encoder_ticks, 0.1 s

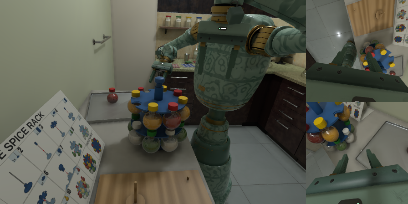R joints 44 51 -65 141 49 -75 -117, 389 -90 199, 56 50 -66, 66 -75 0, 56. L joints 113 68 -86 98 156 -142 -45, 422 403 391, 1 -1 -100, 75 -67 1, 60. Torso joints 417. Base. Camera 738 778 510, -33 -84 -42, -94 34 4
2552,2632,1313,3648,2606,1200,716,56,3328,2827,1071,3165,3820,436,1541,60,417,0,0,2048

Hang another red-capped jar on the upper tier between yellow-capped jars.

2506,2745,1332,3628,2559,1336,672,56,3328,2827,1071,3165,3820,436,1541,60,417,0,0,2048
